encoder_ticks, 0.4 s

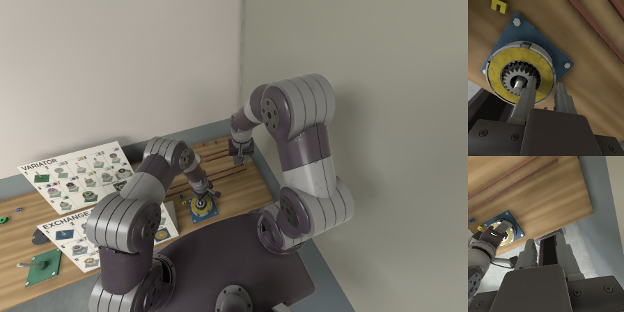R joints -1 -2 36 109 1 37 15, 365 -182 1164, 0 1 -100, -25 -97 -1, 31. L joints -31 41 43 86 5 10 57, 358 3 930, 0 -2 -100, 51 -86 1, 30. Torso joints 890. Base. Camera 10 -26 1755, 54 -19 -82, -34 -94 0
2034,2030,2454,3289,2055,2467,2221,31,1692,2517,2535,3023,2109,2160,2696,30,890,0,0,2048

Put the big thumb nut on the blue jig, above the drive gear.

2034,2031,2454,3288,2055,2467,2222,31,1724,2472,2517,3050,2073,2198,2674,30,890,0,0,2048
